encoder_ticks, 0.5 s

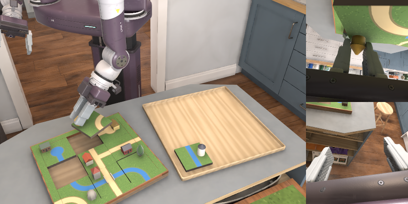R joints 55 16 58 131 -77 -63 122, 288 -178 210, 70 51 -50, 71 -56 43, 94. L joints 16 30 49 100 -49 -42 1, 459 184 117, 57 -36 -74, 55 84 1, 25. Torso joints 836. Base. Camera 993 633 688, -74 -28 -61, -35 94 0
2678,2230,2708,3538,1167,1335,3433,94,2228,2391,2604,3183,1485,1573,2057,25,836,0,0,2048

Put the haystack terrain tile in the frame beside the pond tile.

2678,2230,2708,3538,1167,1335,3433,94,2219,2500,2532,3113,1269,1585,2108,0,836,0,0,2048
